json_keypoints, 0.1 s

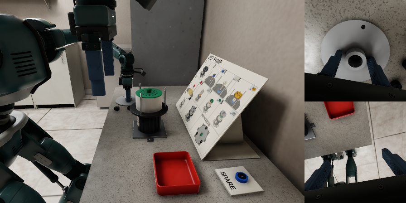R 390 -264 304, 0 1 -100, 0 -100 -1, 110. L 392 333 18, 0 0 -100, 1 -100 0, 55. Base. Camera 458 -615 404, 6 92 -40, 100 -7 0
{"right": {"points": [389.8, -265.7, 423.5, 390.0, -199.4, 304.2, 390.1, -329.4, 302.8]}, "left": {"points": [392.5, 333.3, 137.6, 393.0, 295.6, 17.6, 392.0, 371.1, 17.6]}, "base": [0.0, 0.0, 0.000]}

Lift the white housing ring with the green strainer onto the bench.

{"right": {"points": [389.7, -265.7, 423.6, 390.0, -199.3, 304.4, 390.0, -329.3, 302.8]}, "left": {"points": [392.4, 333.6, 141.6, 393.0, 295.6, 21.6, 392.0, 371.1, 21.5]}, "base": [-0.1, -0.1, 0.000]}
